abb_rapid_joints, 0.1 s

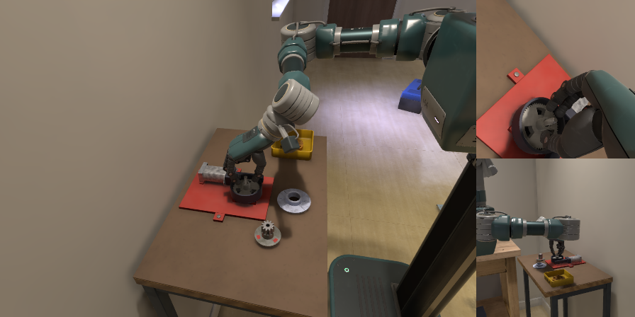R joints 85 14 -95 109 -134 87 -94, 489 112 69, 2 -6 -100, 98 18 1, 26, tips 15 26 124, 24 67 125, 6 68 126, -10 40 62, -22 40 56. Torso joints 669. Base. Camera 372 604 521, 21 -76 -61, -97 -22 -6
MoveAbsJ [85.2,14.1,-94.8,109.2,-134.2,86.7,-93.6], vmax, fine, tool0;
g_MoveTo 25.9;
Set_thumb [15.0,26.5,124.5];
Set_index [24.0,67.1,125.2];
Set_middle [6.2,67.6,125.5];
Set_ring [-9.8,40.0,61.6];
Set_little [-21.9,39.7,55.7];
Set_torso [668.9];
Set_base [0.0,0.0,0.0];

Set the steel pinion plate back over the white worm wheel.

MoveAbsJ [87.3,13.1,-92.7,109.6,-131.4,88.8,-93.6], vmax, fine, tool0;
g_MoveTo 33.1;
Set_thumb [15.0,21.0,124.5];
Set_index [24.0,72.1,125.2];
Set_middle [6.2,72.7,125.5];
Set_ring [-9.8,40.1,65.4];
Set_little [-21.2,39.5,57.2];
